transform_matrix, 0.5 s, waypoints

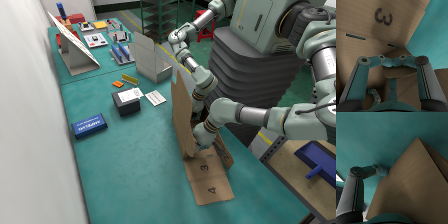R 384 118 4, 24 -5 -97, 9 100 -3, 11, tips 0 -16 133, 4 6 132, -15 9 132. L 432 315 37, 31 -4 -95, 66 73 18, 1, tips 0 7 131, 4 -3 131, -12 -4 134. Base. Camera 648 645 655, -21 -66 -72, -96 27 3
right matrix: -0.967 0.085 0.240 0.384 0.075 0.996 -0.054 0.118 -0.244 -0.034 -0.969 0.004; gripper: 0.011; thumb: 0.000 -0.016 0.133; index: 0.004 0.006 0.132; middle: -0.015 0.009 0.132
left matrix: -0.684 0.659 0.313 0.432 0.683 0.729 -0.044 0.315 -0.257 0.184 -0.949 0.037; gripper: 0.001; thumb: 0.000 0.007 0.131; index: 0.004 -0.003 0.131; middle: -0.012 -0.004 0.134
base: 0.000 0.000 0.000

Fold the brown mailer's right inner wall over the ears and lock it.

right matrix: -0.967 0.086 0.241 0.384 0.075 0.996 -0.056 0.117 -0.245 -0.036 -0.969 -0.005; gripper: 0.000; thumb: 0.000 -0.005 0.126; index: -0.005 -0.003 0.122; middle: -0.003 0.001 0.125
left matrix: -0.686 0.658 0.311 0.432 0.682 0.731 -0.043 0.316 -0.256 0.183 -0.949 0.034; gripper: 0.000; thumb: 0.000 0.000 0.126; index: -0.005 0.003 0.123; middle: 0.005 0.003 0.121
